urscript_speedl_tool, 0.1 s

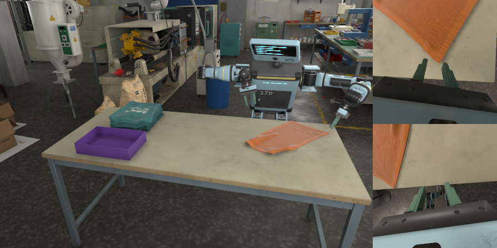R 427 665 1720, 21 95 -24, -94 26 21, 46. L 875 735 1468, -43 90 -7, 47 29 83, 37. Base. Camera 788, -1 43 90, 100 3 0

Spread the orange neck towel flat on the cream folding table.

speedl(in_tool([0.000, 0.000, 0.000, 0.00, 0.00, 0.00]), a=5) # right
rq_move(148) # right
speedl(in_tool([0.074, 0.028, -0.075, -0.17, -0.25, -0.33]), a=5) # left
rq_move(170) # left
set_base([0.000, 0.000, 0.00])
